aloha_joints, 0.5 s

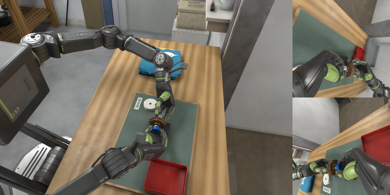R joints 75 31 -73 83 -86 39 -97, 595 27 95, -14 95 -27, 89 0 -45, 20, tips 16 30 124, 23 64 125, 6 66 125, -10 40 61, -21 40 55. L joints 84 40 -83 69 130 -59 73, 593 96 95, -22 -97 -13, -57 2 82, 15, tips 16 -33 124, 23 -63 125, 6 -63 124, -10 -43 56, -22 -42 51. Torso joints 239. Base. Camera 664 -398 742, -16 65 -74, 97 25 1
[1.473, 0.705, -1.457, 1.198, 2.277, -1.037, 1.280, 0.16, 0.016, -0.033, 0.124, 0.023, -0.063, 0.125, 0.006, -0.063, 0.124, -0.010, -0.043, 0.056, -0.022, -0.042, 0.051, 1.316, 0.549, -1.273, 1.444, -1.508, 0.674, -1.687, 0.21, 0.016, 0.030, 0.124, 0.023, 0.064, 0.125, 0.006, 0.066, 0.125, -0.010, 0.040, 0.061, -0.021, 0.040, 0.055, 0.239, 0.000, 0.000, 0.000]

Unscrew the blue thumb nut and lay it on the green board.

[1.533, 0.431, -1.532, 0.659, 2.453, -1.580, 1.508, 0.00, 0.017, -0.049, 0.118, 0.022, -0.054, 0.122, 0.006, -0.054, 0.120, -0.010, -0.043, 0.056, -0.021, -0.041, 0.051, 1.109, 0.606, -1.196, 1.605, -2.037, 0.255, -1.781, 0.05, 0.016, 0.047, 0.118, 0.022, 0.054, 0.123, 0.006, 0.061, 0.123, -0.010, 0.041, 0.057, -0.021, 0.041, 0.052, 0.238, 0.000, 0.000, 0.000]
